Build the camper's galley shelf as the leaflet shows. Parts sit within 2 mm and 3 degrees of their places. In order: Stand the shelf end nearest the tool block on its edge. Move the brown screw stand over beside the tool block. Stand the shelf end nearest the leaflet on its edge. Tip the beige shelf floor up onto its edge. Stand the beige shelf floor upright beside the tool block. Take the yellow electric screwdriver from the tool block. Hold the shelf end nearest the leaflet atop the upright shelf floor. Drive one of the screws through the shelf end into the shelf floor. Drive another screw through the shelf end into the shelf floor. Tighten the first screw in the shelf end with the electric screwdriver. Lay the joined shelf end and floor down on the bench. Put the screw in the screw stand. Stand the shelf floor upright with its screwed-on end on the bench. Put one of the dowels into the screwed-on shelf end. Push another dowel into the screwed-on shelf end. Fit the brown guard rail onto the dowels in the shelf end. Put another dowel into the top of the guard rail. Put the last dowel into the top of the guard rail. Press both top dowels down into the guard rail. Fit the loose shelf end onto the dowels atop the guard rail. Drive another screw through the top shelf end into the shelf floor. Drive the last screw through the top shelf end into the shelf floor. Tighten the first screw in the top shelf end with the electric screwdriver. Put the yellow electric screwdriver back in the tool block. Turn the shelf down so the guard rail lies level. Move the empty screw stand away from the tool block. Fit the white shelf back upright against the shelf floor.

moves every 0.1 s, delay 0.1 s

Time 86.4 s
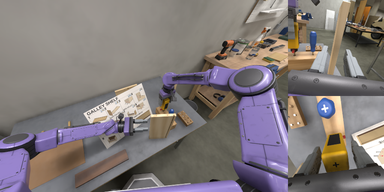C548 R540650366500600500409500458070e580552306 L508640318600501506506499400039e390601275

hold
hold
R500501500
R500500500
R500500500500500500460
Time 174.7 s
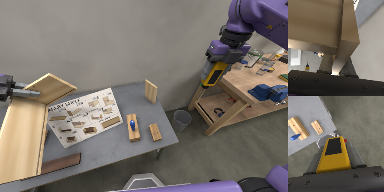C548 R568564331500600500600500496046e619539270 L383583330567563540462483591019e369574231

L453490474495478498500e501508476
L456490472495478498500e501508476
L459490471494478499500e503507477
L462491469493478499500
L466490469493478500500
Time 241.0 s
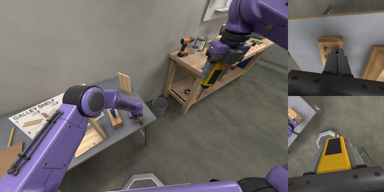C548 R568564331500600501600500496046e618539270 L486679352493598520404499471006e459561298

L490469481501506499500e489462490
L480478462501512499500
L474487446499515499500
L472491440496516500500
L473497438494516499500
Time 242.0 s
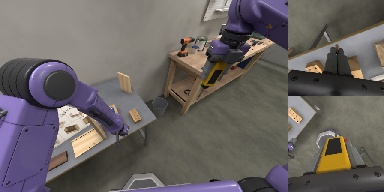C548 R568564331500600500600500496046e618539270 L467669314504599513400503509006e453534288

L462506442490516495500
L462506444490514494500
L457508454493513492500e465506506
L451509467498511492500e473510507
L443508487504507495500e482510506
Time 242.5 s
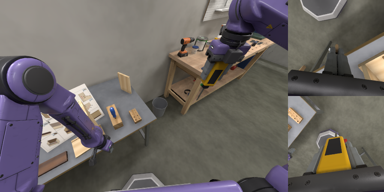C548 R568564331500600501600500496046e618539270 L450672292515599498406515530006e440534289

L439505506508504500500e486508505
L437504522511503505500e490508504
L438504530511504508500
L440508533513506508500
L444511532513508507500
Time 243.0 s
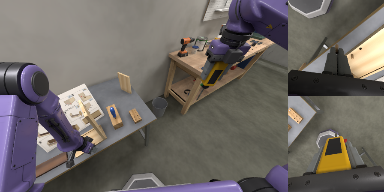C548 R568564331500600501600500496046e618539270 L424675296513599509408509539006e433538291

L460510522510507504500
L479505512
hold
L500499501501500501500
hold
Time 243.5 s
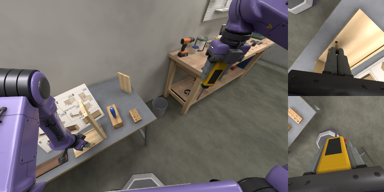C548 R568564331500600501600500496046e618539270 L411678303510598519411500546006e429543294

hold
hold
L500507501
L501512501499499499500
L501513501
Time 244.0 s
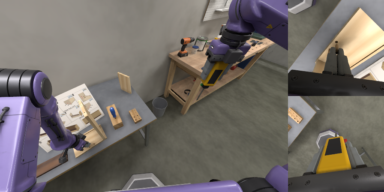C548 R568564331500600501600500496046e618539270 L411679303510598519411500546006e429544294

L501511500500499500500
L500508500
L500507499
hold
hold
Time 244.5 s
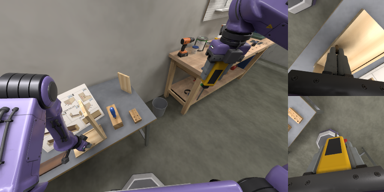C548 R568564331500600501600500496046e618539270 L411683303510598519411500545006e429548296

hold
hold
hold
L500504500
L500506500
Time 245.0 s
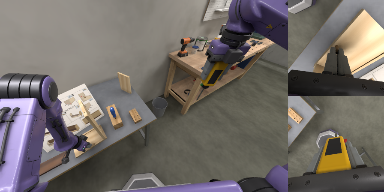C548 R568564331500600501600500496046e618539270 L411683303510598519411500545006e429549296

L500508500
L500509500
hold
L500507500
hold
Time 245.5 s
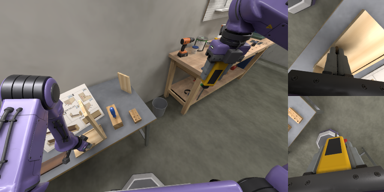C548 R568564331500600501600500496046e618539271 L411684304509598519411500545006e429550297

hold
hold
L500503500
L499501500499500500511
L499500500
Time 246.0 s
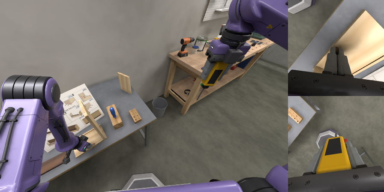C548 R568564331500600501600500496046e618539271 L411685304509598519411500545009e429551297

hold
hold
hold
hold
hold
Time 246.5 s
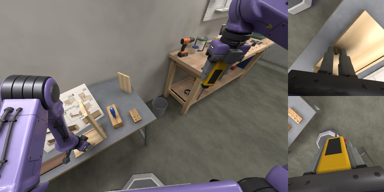C548 R568564331500600501600500496046e618539270 L411685303509598518411500545017e429550297

hold
L500488500
L501478500500500500483
L501480497
L501491494
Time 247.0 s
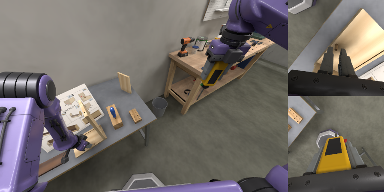C548 R568564331500600500600500496046e618539270 L412680303509598518411500545017e429547295

hold
L500501497
L500501499
L500501499
L500504499
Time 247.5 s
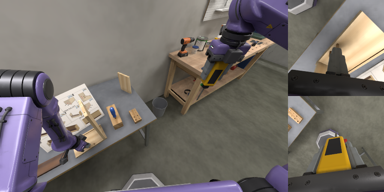C548 R568564331500600501600500496046e618539270 L412680302509598518411500545000e430545294

L500508499
L500512500
L500512500
L500509500
hold
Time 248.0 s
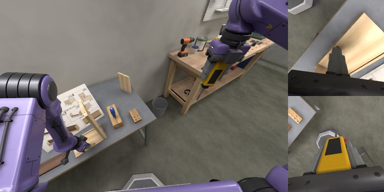C548 R568564331500600501600500496046e618539271 L411682302509598519411500545000e429548296

L500508500500500499500
hold
hold
hold
hold
L500503500
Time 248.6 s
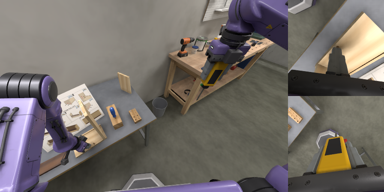C548 R568564331500600501600500496046e617539271 L411682302509598519410500545000e429548297

L501498500
L505494504
L511491508
L517492511
L519496513
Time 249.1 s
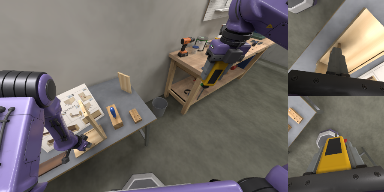C548 R568564331500600500600500496046e618539270 L414680303510598519410500545000e431546295

L514503510
L507508506
L502512501
L500512500
hold
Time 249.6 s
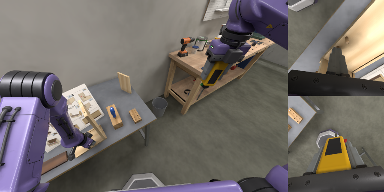C548 R568564331500600501600500496046e618539270 L418682307510598519411500545000e434547296

L500508500
hold
L499508500
hold
hold
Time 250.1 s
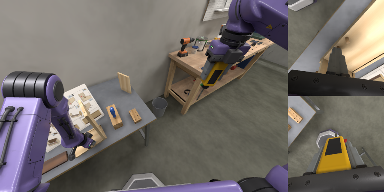C548 R568564331500600501600500496046e618539271 L418682307509598519410500544000e433547297

hold
L499502500
L499496500
L499485500
L496474499500499500513
L480471491501492501500e493473486
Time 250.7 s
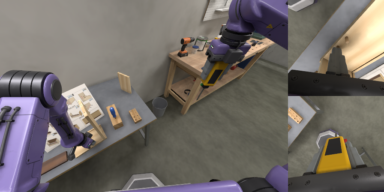C548 R568564331500600500600500496046e618539270 L419681306510598519411501545000e434545295

L462475483502485502519e485481487
L450484477502479502500
L448490477502477502509
L451495479502476502500
L457497480502476503507
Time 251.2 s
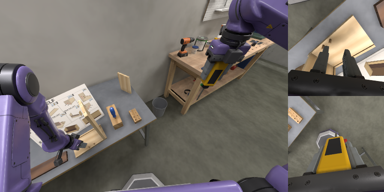C548 R568564331500600501600500496046e618539270 L404671300503597522403498525035e426538290

L464499482503476503500
L469500484502476503506
L472501486502477502500
L474501487502477502505
L476501488502477502500
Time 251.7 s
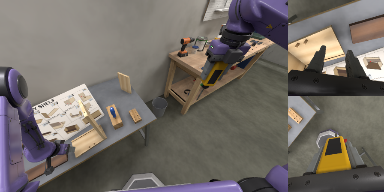C548 R568564331500600501600500496046e618539270 L388671293491597525401494489048e420539289

L478501488502476502505
L480501489501476502500
L480500489501476502505
L481500489502476502500
L481500489502476502504
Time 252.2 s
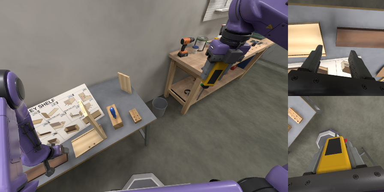C548 R568564331500600501600500496046e618539270 L378671288480596522411492455063e417541289

L482500489502477502500
L482500490501477502505
L483499489501477502500
L483499489501476502504
L482500489502476502500
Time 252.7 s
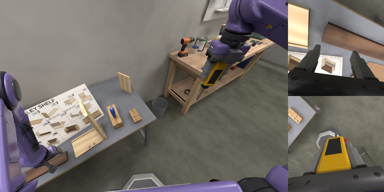C548 R568564331500600501600500496046e618539270 L370671283471594516433492426072e415541288

L482500490502476502505
L481501489502477502500
L481500489502477502504
L480501488502477502500
L480501488502476502500
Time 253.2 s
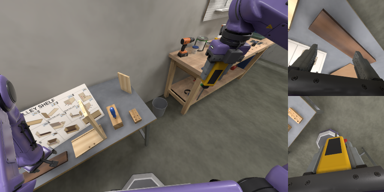C548 R568564331500600501600500496046e618539270 L362671279464593507463493407085e412542287

L479502487502476503500
L478503487502476503500
L476504487502477503500
L474505486502477502500
L472507484502477502500
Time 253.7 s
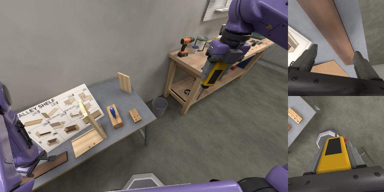C548 R568564331500600501600500496046e618539270 L353672273460592496498495400085e407545286

L471508483502476502500
L469510481502476502500
L467511480502477502500
L465513479502477502500
L466513479501478502500
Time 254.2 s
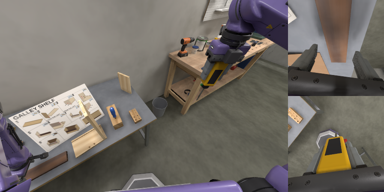C548 R568564331500600501600500496046e618539270 L340676266461591485534498406085e398551283

L476509485501484501500
hold
hold
hold
hold
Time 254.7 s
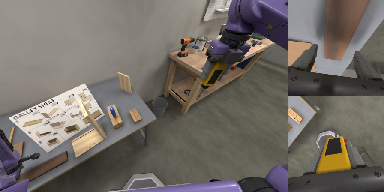C548 R568564331500600501600500496046e618539270 L331679261464591478553500415085e392556280

hold
hold
L500515500
L500527501500501500500
L500530501
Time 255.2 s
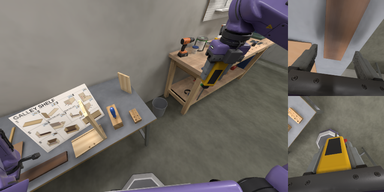C548 R568564331500600501600500496046e618539270 L331680261464591478552500415085e392557280

L500523501
L500513500500500500500
hold
hold
hold
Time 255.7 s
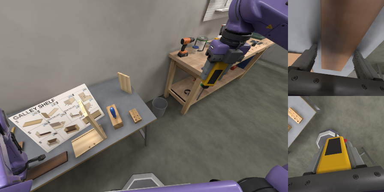C548 R568564331500600501600500496046e618539270 L331689261464591478552500414085e391566281

L500500500500500500460
L500500500500500500460
L500500500500500500460
L500500500500500500490
L500500500500500500490
L500500500500500500490
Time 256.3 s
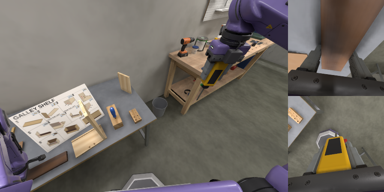C548 R568564331500600501600500496046e618539270 L331689261464591478552500414065e391566281

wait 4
L500491500
L500481500
L500473500
L501471499
L501479499
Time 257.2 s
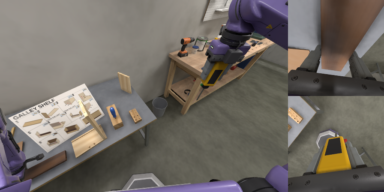C548 R568564331500600501600500496046e618539270 L331684261464591478552500414065e392561281

hold
hold
hold
B500500501
B501500508
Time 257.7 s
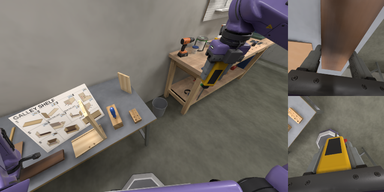C548 R568564331500600501600500496046e618539270 L331679261464590478552500414065e393557280

B504500522
R499499500 L500500499 B507500538
L498501499 B510500551
R496499502 B512501559
L498500499 B513501566
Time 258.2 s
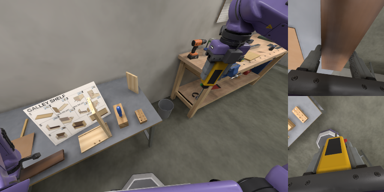C548 R568564331500600501600500496046e618539271 L331679261463590478552500414065e392557281

B513501568
L501499498 B513501567
B512501563
B510501556
B508500545
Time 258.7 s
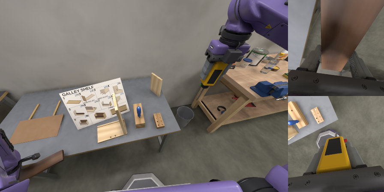C548 R567564331500600500600500496046e618539271 L331679260464590478552500414065e392557280

L501499500 B505500531
L501498501 B502500516
R504499497 L502498502
hold
hold
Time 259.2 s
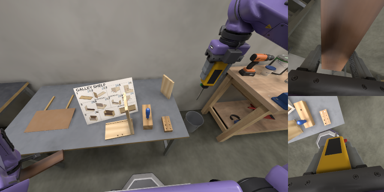C548 R568564331500600500600500496046e618539270 L331680261464591478552500414065e393557280

hold
hold
hold
hold
hold
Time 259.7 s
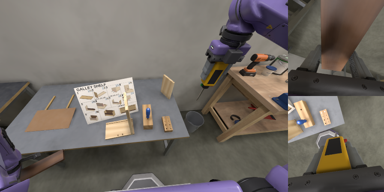C548 R568564331500600501600500496046e619539270 L332680261464590478552500414065e393557280

hold
hold
hold
L513497518507499498500
L527495536514497496500
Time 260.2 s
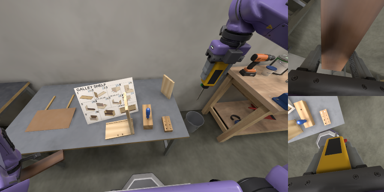C548 R568564331500600501600500496046e618539270 L331680261464590478552500414065e392557280

L538493550520496494500
L542492552521495494500
L543491552522494494500
L544491551521493495500
L545490550521492496500
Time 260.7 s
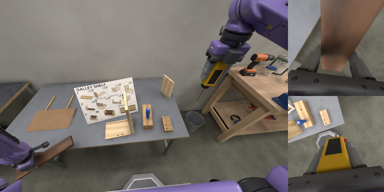C548 R568564331500600501600500496046e618539270 L345677279470595500557517420065e392546275

L547490547521491497500
L550489542520489499500
L553489536519488499500
L557490529517487497500e510493504
L560491524516488494500e506494501
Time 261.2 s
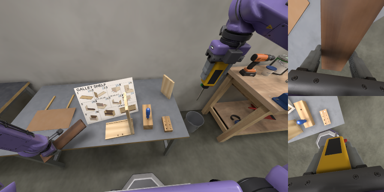C548 R568564331500600501600500496046e618539270 L366673299471593524569537438065e394540272

L559490522514489490500e499495494
L557487524513490486500
L553482528513489485500
L552479532513488485500
L551477535514487488500
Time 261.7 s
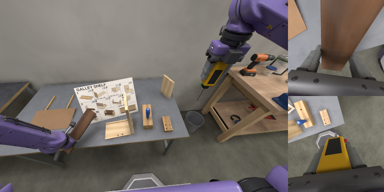C548 R568564331500600501600500496046e618539270 L391668310479590539584537460065e395537270

L551476535515487490500
L551476533516487492500e504503507
L551477530516487493500
L551480527517487493500
L551482523517487494500
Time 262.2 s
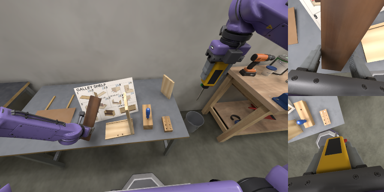C548 R568564331500600501600500496046e618539270 L413658325482582554594530485065e396537271

L551485518518487495500
L551488513519488495500e529516535
L551492506520490494500e537519538
L551497499520492493500
L550502489520495492500
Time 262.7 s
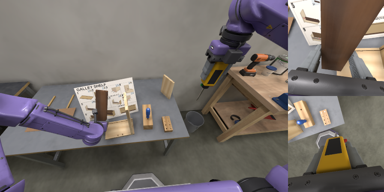C548 R568564331500600501600500496046e618539270 L435652333476567570597523511065e405544284

L549508482520497491500
L546512475520499490500
L542515472519500490500
L530511478513500492500
hold
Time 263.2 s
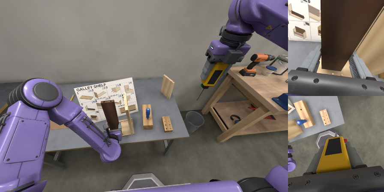C548 R568564331500600501600500496046e618539270 L456656325480547586598504520065e429558299

hold
hold
hold
hold
L500499499
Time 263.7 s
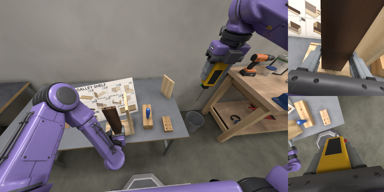C548 R568564331500600501600500496046e619539270 L460657323482543589598499520065e435562301

L500501499
L499504499501500501500e507503501
L498506499e509506501
L498506500e507505501
L499505500
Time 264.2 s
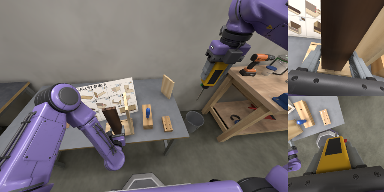C548 R568564331500600501600500496046e618539270 L459658322482542589598500520065e437563301

L499505500
L500505499
L500506499
L499507499
hold
